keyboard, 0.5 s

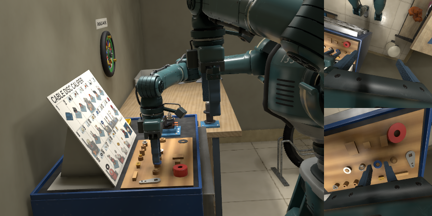R -49 422 1036, 0 100 0, -7 0 -100, 34. L 87 203 771, 0 100 0, 1 0 -100, 110. Base. Camera 466, -2 26 97, 100 8 0

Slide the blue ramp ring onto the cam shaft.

R> d1 f5
